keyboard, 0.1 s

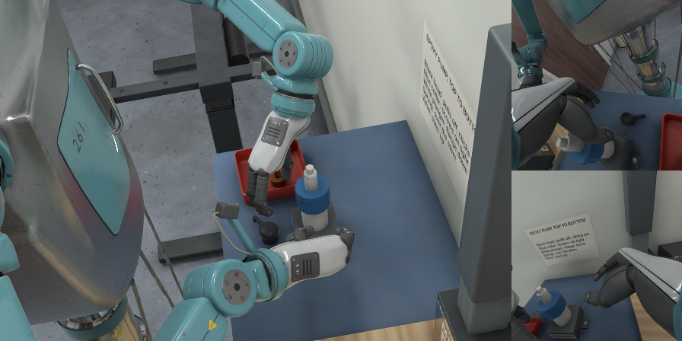R -3 783 617, 12 57 81, 99 0 -15, 16, tips 16 25 125, 15 68 125, 6 44 74. L -77 825 745, 0 100 0, 51 0 86, 61, tips 15 -9 124, 21 -84 126, 4 -85 126. Camera 955, -9 72 69, 99 13 0

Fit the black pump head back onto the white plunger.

L> a6 f18 q3
